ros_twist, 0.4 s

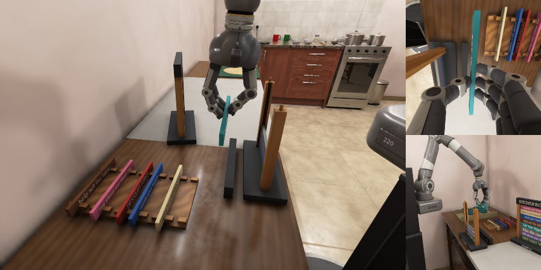R 404 -256 260, 7 -4 -100, 95 -31 8, 5, tips 0 -15 176, 30 13 178, 0 13 178, -30 13 178. Base. Camera 538 224 463, -13 -85 -51, -99 15 0

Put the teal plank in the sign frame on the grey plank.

twist: {linear: {x: -0.107, y: -0.040, z: 0.108}, angular: {x: -0.02, y: 0.00, z: 0.00}}
gripper: {position: 0.000}
thumb: {thumb_x: 0.000, thumb_y: 0.000, thumb_z: 0.000}
index: {index_x: 0.000, index_y: 0.000, index_z: 0.000}
middle: {middle_x: 0.000, middle_y: 0.000, middle_z: 0.000}
ring: {ring_x: 0.000, ring_y: 0.000, ring_z: 0.000}
cmd_vel: {linear: {x: 0.000, y: 0.000}, angular: {z: 0.000}}
